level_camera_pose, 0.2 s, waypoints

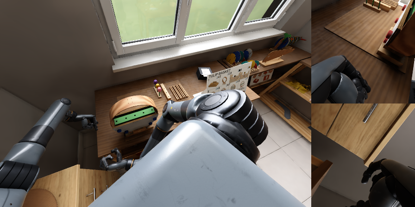R -275 647 100, -68 1 73, -73 -16 -67, 21, tips 17 20 108, 26 72 110, 6 44 75, -13 40 66. L -391 648 245, 41 71 -58, -38 -44 -81, 0, tips 24 -44 81, 24 -47 124, 6 -44 75, -13 -40 67. Base. Head -40 55. Camera 738, 0 82 57, 100 0 0
R431662275432501573427484433021t500500500i500500500m500500500r500500500 L402662311541571442462456419000t500500500i500500500m500500500r500500500 B500500500 E500500

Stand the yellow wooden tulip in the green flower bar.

R431662275432501573427484433031t500492509i500512510m500505518r500500499 L402662311542570442462456419000t501500500i500502499 E498500
